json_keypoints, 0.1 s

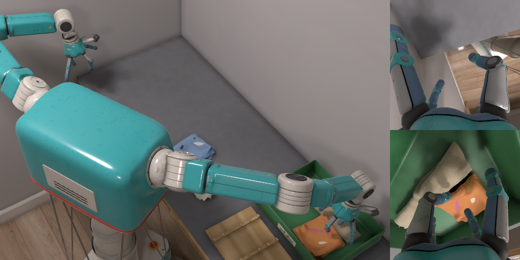R 318 -714 56, -11 7 -99, -89 44 13, 40, tips 0 -17 123, 73 0 123, 0 36 123, -73 0 123. L 386 389 182, 8 -13 -99, 4 -99 13, 69, tips 0 41 123, 97 0 108, 0 -42 123, -96 0 109. Base. Camera -641 -709 1484, 57 32 -76, 51 -86 2
{"right": {"points": [331.2, -722.6, 174.6, 344.7, -727.6, 51.7, 291.7, -701.3, 59.3], "thumb": [0.0, -16.7, 123.1], "index": [72.9, 0.0, 123.3], "middle": [0.0, 36.4, 123.0], "ring": [-72.6, 0.0, 123.4]}, "left": {"points": [377.1, 403.6, 300.7, 388.2, 344.2, 187.8, 384.4, 432.8, 176.2], "thumb": [0.0, 41.3, 123.2], "index": [96.5, 0.0, 108.2], "middle": [0.0, -41.5, 123.1], "ring": [-96.2, 0.0, 108.6]}, "base": [0.0, 0.0, 0.000]}

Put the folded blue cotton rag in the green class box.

{"right": {"points": [331.7, -719.9, 199.6, 348.4, -726.3, 77.2, 294.9, -699.7, 83.3], "thumb": [0.0, -17.0, 123.2], "index": [72.8, 0.0, 123.4], "middle": [0.0, 36.7, 123.0], "ring": [-72.5, 0.0, 123.4]}, "left": {"points": [377.1, 403.6, 300.7, 388.2, 343.9, 187.8, 384.4, 433.0, 176.2], "thumb": [0.0, 41.6, 123.3], "index": [96.6, 0.0, 108.1], "middle": [0.0, -42.1, 123.1], "ring": [-96.8, 0.0, 108.3]}}
